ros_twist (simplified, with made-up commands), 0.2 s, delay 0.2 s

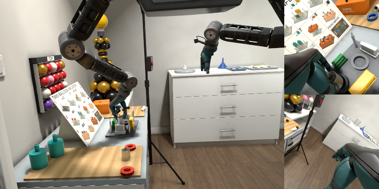R 370 -139 324, 0 0 -100, 100 -1 0, 96, tips 15 -12 123, 21 106 124, 4 106 125, -13 107 122. L 340 328 88, -7 -17 -98, -24 -95 18, 17, tips 15 -25 124, 16 -70 125, 7 -44 63, -10 -43 56. Base. Camera -834 117 476, 97 7 -22, 6 -100 -6

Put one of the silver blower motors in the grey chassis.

right_twist: {linear: {x: 0.000, y: 0.000, z: 0.000}, angular: {x: 0.00, y: 0.00, z: 0.00}}
right_gripper: {position: 0.096}
right_thumb: {thumb_x: 0.000, thumb_y: 0.000, thumb_z: 0.000}
right_index: {index_x: 0.000, index_y: 0.000, index_z: 0.000}
right_middle: {middle_x: 0.000, middle_y: 0.000, middle_z: 0.000}
right_ring: {ring_x: 0.000, ring_y: 0.000, ring_z: 0.000}
left_twist: {linear: {x: -0.002, y: 0.000, z: -0.002}, angular: {x: 0.00, y: 0.00, z: 0.00}}
left_gripper: {position: 0.002}
left_thumb: {thumb_x: 0.000, thumb_y: 0.000, thumb_z: 0.000}
left_index: {index_x: 0.000, index_y: 0.000, index_z: 0.000}
left_middle: {middle_x: 0.000, middle_y: 0.000, middle_z: 0.000}
left_ring: {ring_x: 0.000, ring_y: 0.000, ring_z: 0.000}
cmd_vel: {linear: {x: 0.000, y: 0.000}, angular: {z: 0.00}}
